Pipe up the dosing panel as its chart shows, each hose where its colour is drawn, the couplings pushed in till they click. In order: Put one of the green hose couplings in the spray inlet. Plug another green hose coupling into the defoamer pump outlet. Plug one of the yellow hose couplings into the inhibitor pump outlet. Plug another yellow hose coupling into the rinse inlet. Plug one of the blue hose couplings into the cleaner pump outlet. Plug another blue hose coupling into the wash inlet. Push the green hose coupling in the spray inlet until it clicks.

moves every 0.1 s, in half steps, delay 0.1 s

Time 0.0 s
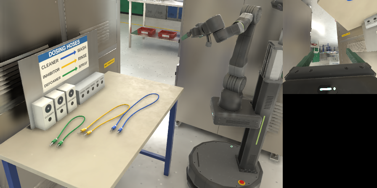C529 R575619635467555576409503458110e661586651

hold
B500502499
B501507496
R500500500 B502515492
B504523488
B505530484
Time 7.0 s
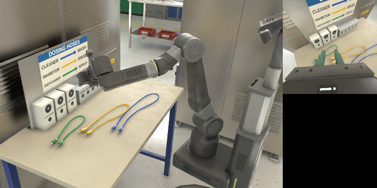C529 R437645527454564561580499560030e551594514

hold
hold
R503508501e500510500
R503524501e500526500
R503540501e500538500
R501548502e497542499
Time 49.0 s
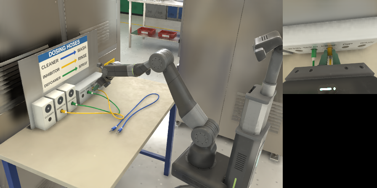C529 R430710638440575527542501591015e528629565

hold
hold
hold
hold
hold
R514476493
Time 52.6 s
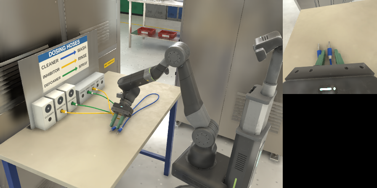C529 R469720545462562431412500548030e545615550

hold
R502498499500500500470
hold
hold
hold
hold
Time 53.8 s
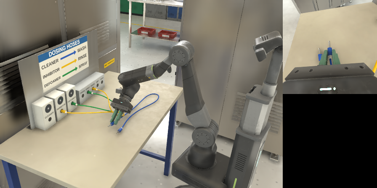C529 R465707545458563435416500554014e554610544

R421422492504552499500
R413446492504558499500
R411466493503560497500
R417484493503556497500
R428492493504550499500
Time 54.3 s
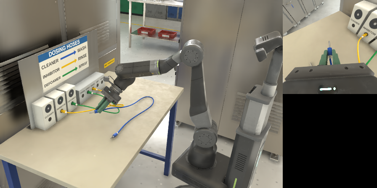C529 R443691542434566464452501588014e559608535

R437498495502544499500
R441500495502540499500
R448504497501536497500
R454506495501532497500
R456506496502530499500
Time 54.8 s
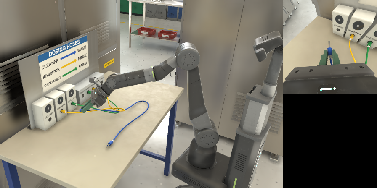C529 R427691541428568491488500599014e550610529

R456508496502530499500
R454516497499532498500
R450526496499534498500
R448532497500536500500
R449536499500536500500
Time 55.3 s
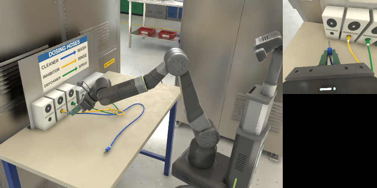C529 R415695539429570511514499599014e539615525

R446548502500534500500
R443560505498530501500
R451550511498518501500
R465526514500508500500
R484508510500502500500
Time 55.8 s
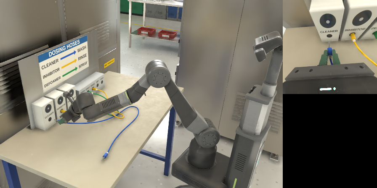C529 R399709540436571529541500591014e518630521

hold
hold
R503498501
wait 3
R503496501
hold
hold
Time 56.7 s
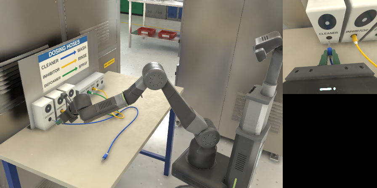C529 R397710541436571529541500591014e518630521

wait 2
R497498503500502500500
R491500505497504499500
R487500506
R490496508500500500500
R490494508
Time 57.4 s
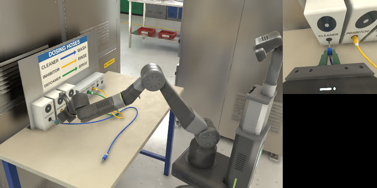C529 R395710542437572530543500590015e516632521

R487498506
R484500508
R481498511
R475496513
R467496516
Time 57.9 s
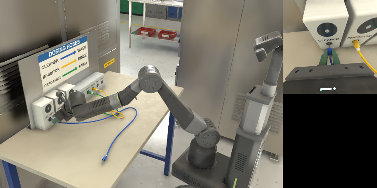C529 R390710545438572530543500590015e512636522

R471496514
R469498515
R479498512
hold
hold
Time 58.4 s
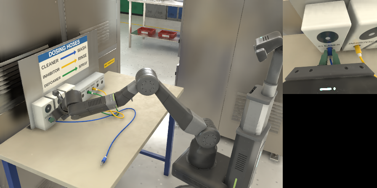C529 R387710546438573529543500590015e509638523

hold
R497498503501500502500
R506498498
R508498499500500500500
R506498500
hold
R506498500500502500500
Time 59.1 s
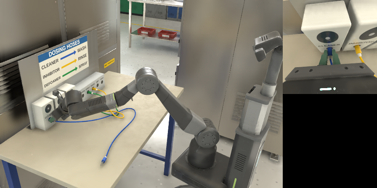C529 R387710546438573529542500591015e510637523

hold
hold
R506498500500500500515
hold
hold
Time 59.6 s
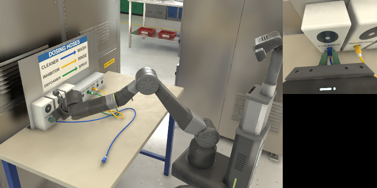C529 R387710546438572529542500591015e510637523

hold
hold
R504498499
hold
hold
hold
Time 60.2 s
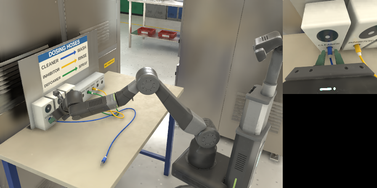C529 R388710546438573530543500590030e510637522

R515476495
R529452486500498500500
R545430472501486502500
R560426458501472502500
R572434445501456502500
R580454438499444504500
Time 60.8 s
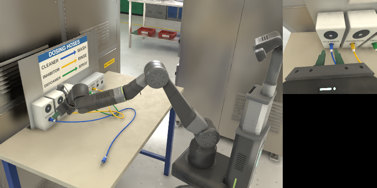C529 R397697540434572523533500595030e522626522

R576472440499446504500
R568486445499450504500
R563494449499452503500
R563496450499454503500
R565496450499454503500
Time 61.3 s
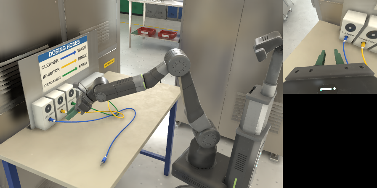C529 R418690523428569486481500598030e546612525

R568498447499452503500
R573500443497448503500
R579500436496442501500
R584500432494438502500
R590504430495436504500
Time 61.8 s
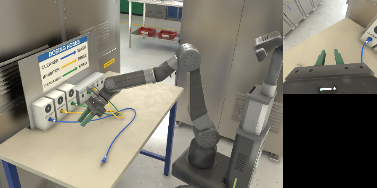C529 R437690508441566453438500578030e556609528

R591518432494436502500
R587530434494436502500
R575540442494444502500
R564546452496454499500
R546540467497468499500
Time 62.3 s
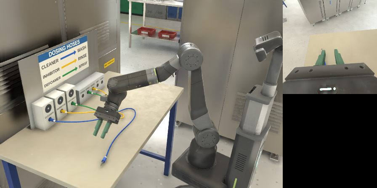C529 R458696492470562428408499538030e555609528

R529530479497480499500
R516516490497490499500
hold
R501500502500498500500
R501500502
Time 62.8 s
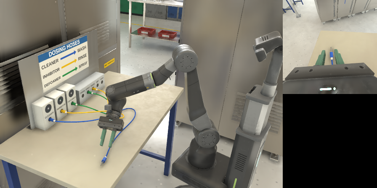C529 R465703487483561423402500522030e550611527

hold
R502502499
R498520494500502500500
R496542489
R495554487500502500500
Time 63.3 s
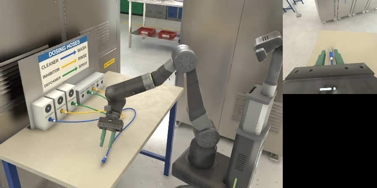C529 R464706486483561423402500522030e546612527

R495554487
R499548492
R501540496
R502522499
hold
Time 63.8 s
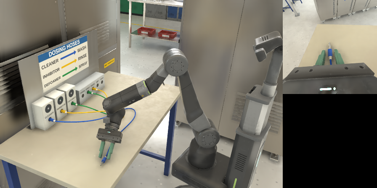C529 R463719483482561423403500523030e539615526

hold
R502496499501502502470
hold
R503498501500500500500
hold
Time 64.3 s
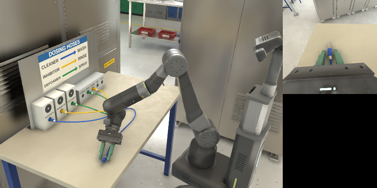C529 R463720483481561423403500523030e539615525

hold
hold
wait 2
R501472502
R501440508500502500500
R502410525500508500500
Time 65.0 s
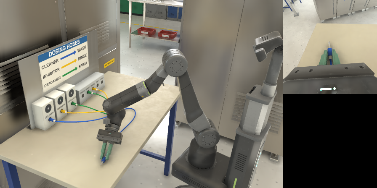C529 R463716483482561423403500523015e543613526

R501392546502514499500
R500392568502520499500
R499404587502526499500
R496430609502532499500
R497454624502536499500
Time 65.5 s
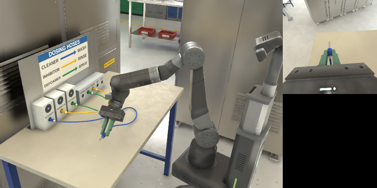C529 R462689501468562429409500541015e563606531

R498476634502538499500
R497490639502540499500
R496498639504542499500
R496500639504542499500
R496502639504542499500
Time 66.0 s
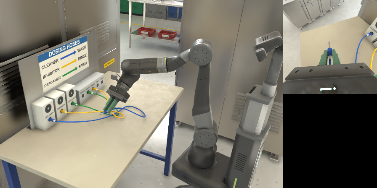C529 R461685534447564444427500568015e569605535

R496502641503542497500
R496502641503542497500
R496500641501542497500
R496500641501544497500
R495502644504544499500
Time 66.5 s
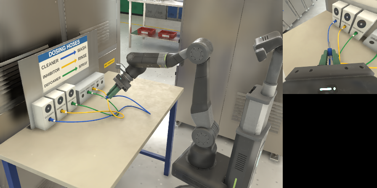C529 R459685576430566471462501593015e567606542

R497502643504542499500
R496502641501542497500
R496500641501542497500
R496504641501542497500
R496512641501542497500
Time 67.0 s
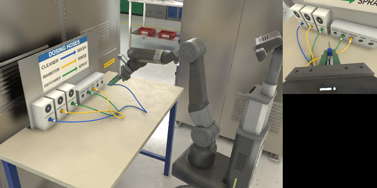C529 R458685611426568498497500600015e561609550

R497524637501542497500
R497546626501538497500
R496568611501534497500
R490586592502528499500
R484588571502520499500
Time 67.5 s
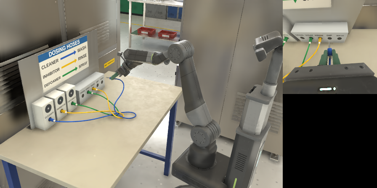C529 R457694647432570523533501595015e549617565

R475566545502512499500
R470538523
R479516507
R492504501
hold
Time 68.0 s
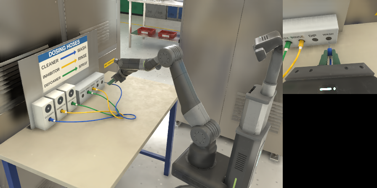C529 R451709658435570531542500591015e539626574

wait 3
R501500497
hold
hold
R501498497
hold
hold
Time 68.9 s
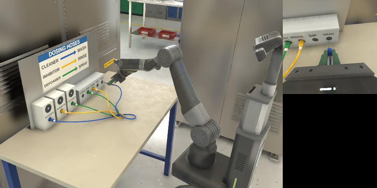C529 R451709658435570530542500591015e539626574

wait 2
R496498501
R492498503498500501500
R489498504
R489496506
R489498504
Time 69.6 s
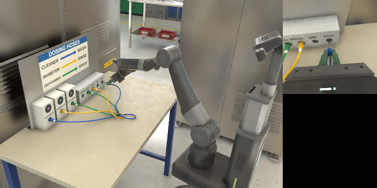C529 R449709659435570530542501591015e538627575

R487498505
R482498508
R476498510
R474498511
R470498512
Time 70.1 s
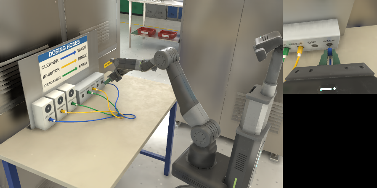C529 R444709662435570530542501591015e534631577

R472498512
R470498512
R479498507
hold
R487498505503502503500
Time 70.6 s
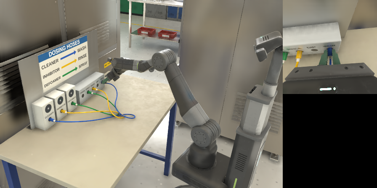C529 R441709663436571529542501591015e532633578

hold
hold
R496498499501500502500
R503498497
R505498496500500500500
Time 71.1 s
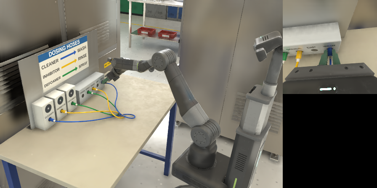C529 R441709663436571529542501591015e532633578

hold
hold
R504498494500498500515
hold
hold
hold
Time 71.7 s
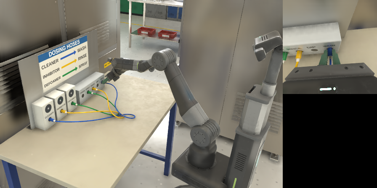C529 R441710663436571530542500591025e533632578

R503496497
hold
R504496499
R522478490
R543458479
R562438470
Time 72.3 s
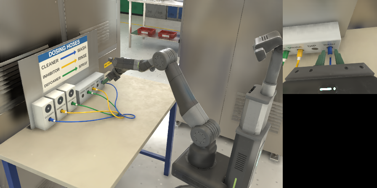C529 R445707661436571529542501591030e537628575

R570432465
R574428464
R572430464
R572430464
R571432467
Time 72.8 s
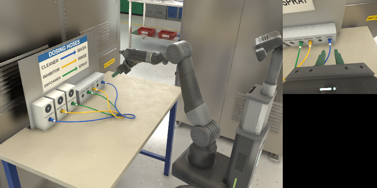C529 R464688652436571529542500591030e555614562

R560442471
R545456478
R525476487
hold
hold
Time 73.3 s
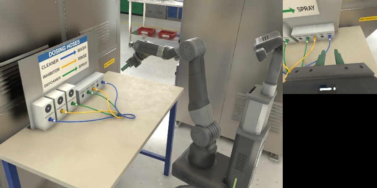C529 R476677647436571529542500591030e563610555

hold
R482508489
R461520480
R438532469
R423540461
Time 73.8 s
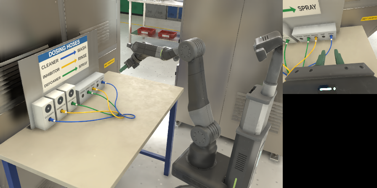C529 R470680644436571529542501591030e559611556

R412546454
R408546454
R407546452
R410548453
R415546456
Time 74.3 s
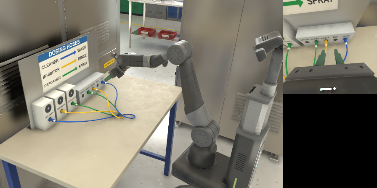C529 R448692633436571529542500591030e547615556

R422540459
R443530469
R463520479
R483508489
hold
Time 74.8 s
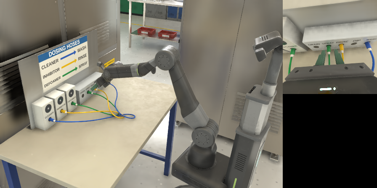C529 R429702624436571529542500591030e534622556

hold
hold
hold
R503498501
hold
hold
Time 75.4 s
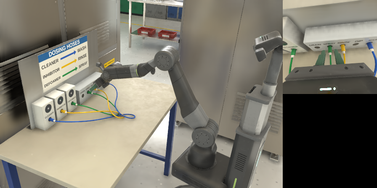C529 R429702623436571529542500591030e534622556

hold
R493514505
R484530508503502501500
R480536509
R484528508
R491514505
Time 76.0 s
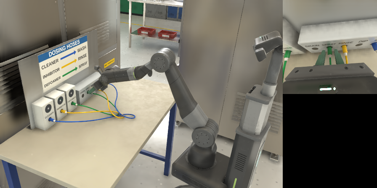C529 R425709625436571530543500590030e528626558

hold
hold
R504498499500500500470
hold
R502498499
hold
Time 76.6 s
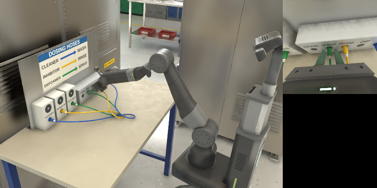C529 R424710625436571530543500590022e528626558

hold
hold
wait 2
R493498505
R486498507
R486498509
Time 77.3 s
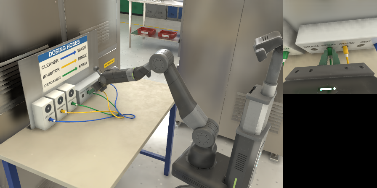C529 R424710625436571530543500591014e528627558

hold
hold
R499498503
R506498498501502502500
R508498497500502500500
hold
